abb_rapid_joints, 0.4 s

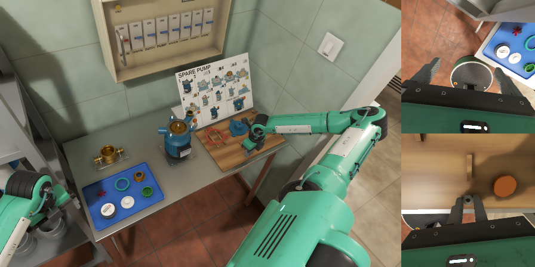R joints 57 100 -89 113 -98 58 -154, 342 -588 20, 1 -1 -100, -18 -98 0, 21. L joints 86 36 -82 96 -93 96 -120, 608 155 205, 0 0 -100, 0 -100 0, 110. Torso joints 636. Base. Camera 155 158 996, 34 -54 -77, -78 -62 9
T_ROB_R: MoveAbsJ [57.4,100.1,-89.3,112.8,-98.4,58.4,-154.3], vmax, fine, tool0;
T_ROB_R: g_MoveTo 21.3;
T_ROB_L: MoveAbsJ [86.0,35.6,-81.7,96.4,-92.7,96.3,-119.6], vmax, fine, tool0;
T_ROB_L: g_MoveTo 110.0;
Set_torso [636.2];
Set_base [0.0,0.0,0.0];

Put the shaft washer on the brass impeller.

T_ROB_R: MoveAbsJ [59.3,100.0,-84.5,114.9,-96.8,64.9,-152.7], vmax, fine, tool0;
T_ROB_R: g_MoveTo 19.1;
T_ROB_L: MoveAbsJ [86.0,35.6,-81.7,96.3,-92.7,96.2,-119.6], vmax, fine, tool0;
